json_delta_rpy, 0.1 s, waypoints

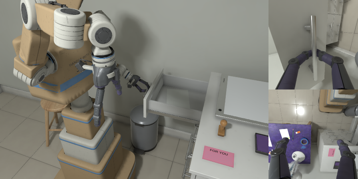R 406 -367 1247, 0 0 -100, 0 100 0, 126, tips 0 -74 146, 0 74 147. L 293 363 757, 87 0 -49, -49 0 -87, 0, tips 0 9 144, 0 -1 144. Camera 677 -818 1691, -31 74 -60, 93 36 -3

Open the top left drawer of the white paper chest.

{"right": {"position": {"x": -0.7, "y": -0.1, "z": 1.0}, "rotation": {"roll": 0.0, "pitch": -0.1, "yaw": 0.1}}, "left": {"position": {"x": -0.3, "y": -0.7, "z": 0.1}, "rotation": {"roll": 0.3, "pitch": 0.4, "yaw": 0.0}, "grip": 0.12, "thumb": {"thumb_x": 0.0, "thumb_y": 15.5, "thumb_z": 1.8}, "index": {"index_x": 0.0, "index_y": -19.0, "index_z": 2.8}}}
